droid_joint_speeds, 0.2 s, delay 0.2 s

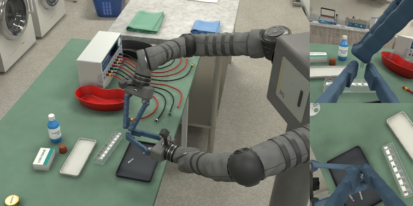R joints 71 41 -61 98 101 -93 37, 640 -148 164, 37 34 -86, 67 -74 0, 5. L joints 87 13 -127 92 -32 -57 -21, 634 -146 126, 67 -75 0, -75 -67 0, 13. Camera 819 1003 1130, -19 -78 -60, -97 24 -2

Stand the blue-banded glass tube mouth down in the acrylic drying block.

[-0.06, 0.00, 0.08, -0.33, 0.03, 0.08, -0.44, 0.95, 0.02, 0.18, -0.02, 0.31, 0.04, -0.13, -0.10, 0.90]
